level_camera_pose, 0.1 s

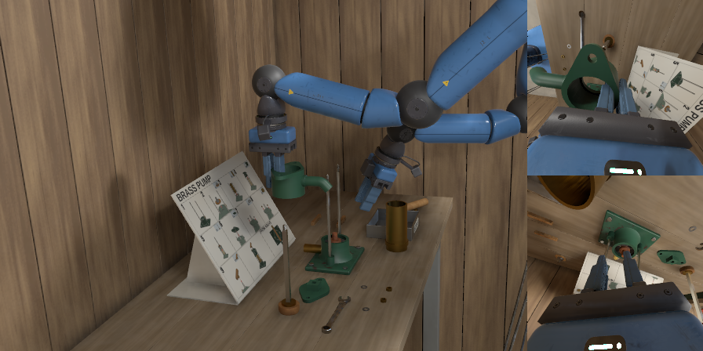R 229 559 1649, -42 89 16, 15 24 -96, 30. L 0 421 1421, 0 100 0, -93 0 37, 11. Base. Camera 1497, -2 27 96, 100 6 0
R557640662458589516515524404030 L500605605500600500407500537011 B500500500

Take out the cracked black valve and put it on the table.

R549642659444580521483514403030 L500604605501600499407501537000
